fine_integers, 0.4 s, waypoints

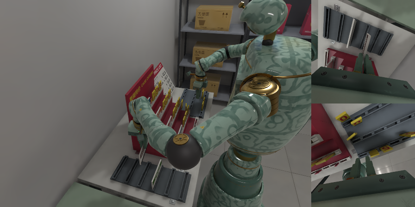R 328 -216 139, 0 0 -100, -9 -100 0, 16. L 447 325 179, 1 0 -100, 98 19 1, 5. Base. Camera 138 834 824, 35 -74 -58, -91 -40 -3
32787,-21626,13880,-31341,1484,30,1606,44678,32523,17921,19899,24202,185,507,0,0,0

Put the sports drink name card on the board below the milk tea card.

31515,-26485,11727,-29023,12077,5,1606,39196,26355,25281,20413,23870,118,6,-2,1,0
